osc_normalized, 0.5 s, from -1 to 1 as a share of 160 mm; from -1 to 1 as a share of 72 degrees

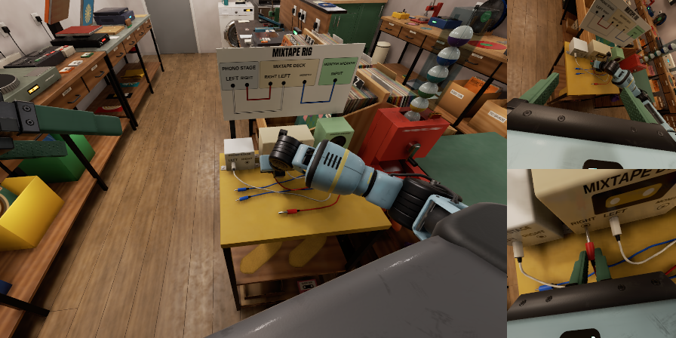R 615 -282 870, 53 -13 -84, -24 -97 0, 14. L 408 97 1249, 53 -63 -56, -48 -77 42, 110. Base. Camera 139 -29 1403, 67 -25 -70, -35 -94 0

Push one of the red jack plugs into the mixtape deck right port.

[0.080, -0.018, 0.003, 0.000, 0.000, 0.000, 1.00, 0.000, 0.000, 0.000, 0.000, 0.000, 0.000, -1.00, 0.000, 0.000, 0.000]
